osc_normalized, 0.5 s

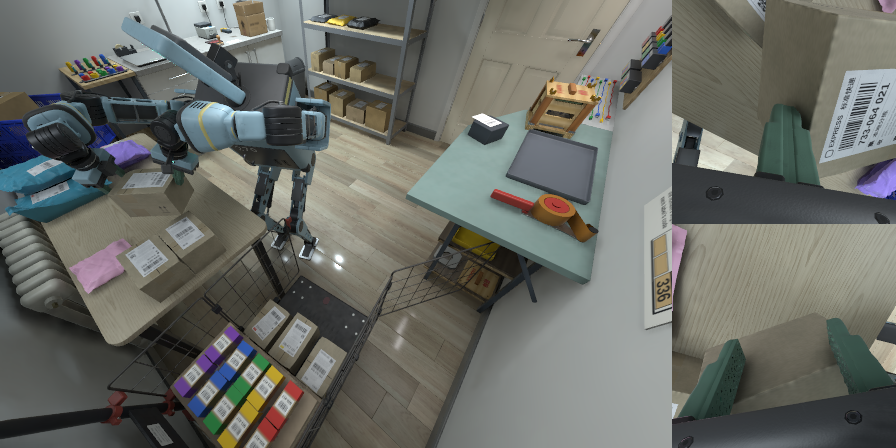R 480 -313 973, -25 -11 -96, -94 -21 27, 65. L 428 -122 982, 4 -40 -91, 13 -91 40, 0. Base. Camera 918 524 1490, -62 -14 -77, -21 98 -2

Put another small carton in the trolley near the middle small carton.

[0.000, 0.000, 0.000, 0.000, 0.000, 0.000, -0.18, 0.000, 0.000, 0.000, 0.000, 0.000, 0.000, 0.99, 0.007, 0.002, 0.022]
